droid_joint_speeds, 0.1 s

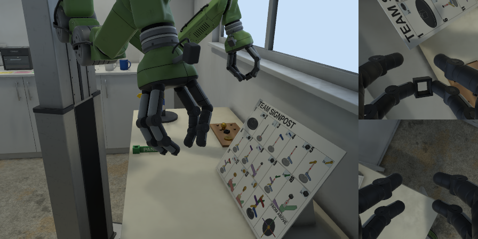R joints 45 -30 92 56 40 -119 130, 409 -525 348, 27 -27 -93, -70 -71 0, 33, tips 19 -25 147, 18 25 147, -18 24 147, -18 -25 146. L joints -15 -11 57 85 54 -140 54, 529 78 344, 36 -10 -93, -90 24 -37, 33, tips 18 25 146, 18 -25 146, -18 -10 143, -18 23 148. Torso joints 833. Base. Camera 487 -932 538, -19 92 -34, 98 20 0

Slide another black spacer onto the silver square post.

[0.00, 0.00, 0.00, 0.00, 0.00, 0.00, 0.00, 0.73, 0.000, 0.000, 0.000, 0.000, 0.000, 0.000, 0.000, 0.000, 0.000, 0.000, 0.000, 0.000, 0.00, 0.00, 0.00, 0.00, 0.00, 0.00, 0.00, 0.74, 0.000, 0.000, 0.000, 0.000, 0.000, 0.000, 0.000, 0.000, 0.000, 0.000, 0.000, 0.000, 0.000, 0.000, 0.000, 0.02]
